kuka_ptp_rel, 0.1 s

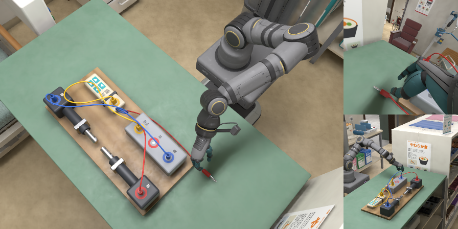R joints -88 51 -89 110 91 51 -28, 504 227 95, -2 38 -92, 100 2 -1, 15, tips 13 20 104, 13 59 105, 6 36 62. Torso joints 482. Base. Camera 739 295 996, -29 -27 -92, -70 71 1

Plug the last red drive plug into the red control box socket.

PTP_REL {A1 0.44, A2 0.61, A3 1.57, A4 0.64, A5 2.16, A6 -0.76, A7 -1.65}
